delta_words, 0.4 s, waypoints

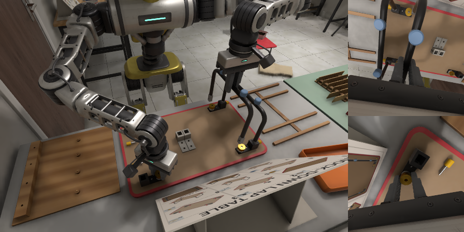R -58 549 282, 0 100 0, -88 0 48, 24. L 175 374 482, 0 100 0, -95 0 -32, 13. Base. Camera 591, -1 72 69, 100 2 0

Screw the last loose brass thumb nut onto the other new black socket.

R down 1 cw 49 close 24 L right 0 close 13
